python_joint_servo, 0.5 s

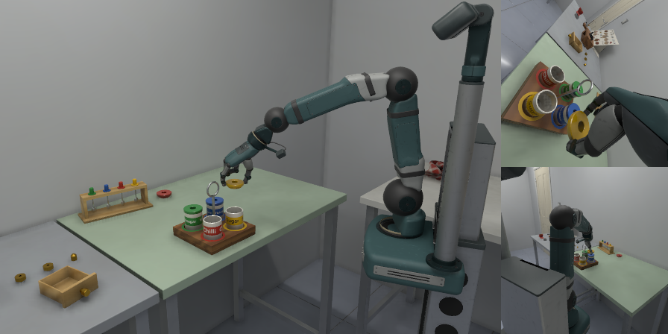R joints -16 1 112 25 -31, 556 134 152, 23 -26 -94, 77 64 1, 35, tips 15 13 125, 15 81 125, 7 45 63. Torso joints 485. Base. Camera 61 1293 614, 34 -89 -31, -93 -36 0
arm.servo_j([-0.273, 0.023, 1.953, 0.434, -0.538])
arm.gripper.move(0.035)
arm.move_thumb(0.015, 0.013, 0.125)
arm.move_index(0.015, 0.081, 0.125)
arm.move_middle(0.007, 0.045, 0.063)
torso.move(0.485)
base.move(0.000, 0.000, 0.000)

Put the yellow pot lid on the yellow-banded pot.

arm.servo_j([-0.392, 0.045, 2.022, 0.358, -0.536])
arm.gripper.move(0.020)
arm.move_thumb(0.016, 0.021, 0.123)
arm.move_index(0.015, 0.073, 0.124)
